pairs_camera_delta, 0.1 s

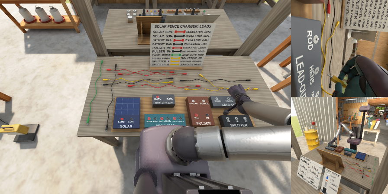R 600 -22 792, 74 5 67, -37 -81 46, 0, tips 19 35 107, 19 56 107, 6 45 63, -10 43 56, -22 41 51. Base. Head 0 62. Camera 1644, 0 -47 -88

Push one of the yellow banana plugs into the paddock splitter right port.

position x=+5 y=+2 z=+14 rotation rx=-1.5 ry=-0.3 rz=-1.5 grip=+1 thumb thumb_x=+1 thumb_y=+21 thumb_z=-10 index index_x=+6 index_y=-22 index_z=-23 middle middle_x=+0 middle_y=+0 middle_z=+0 ring ring_x=+0 ring_y=+0 ring_z=+0 little little_x=+0 little_y=+0 little_z=+0 | base forward=+0 left=+0 turn_left=+0.0
